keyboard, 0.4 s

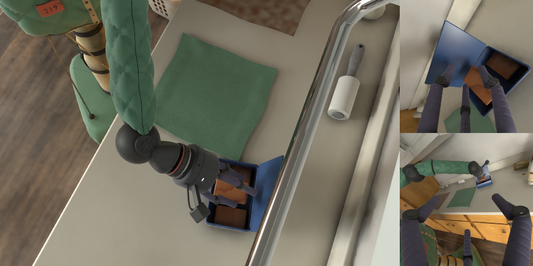R -482 506 241, 98 18 0, 2 -10 -99, 102. L 71 694 122, 77 59 -24, -55 42 -72, 53. Camera 802, -2 94 34, 100 2 0

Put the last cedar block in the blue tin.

L> d1 f1 x15
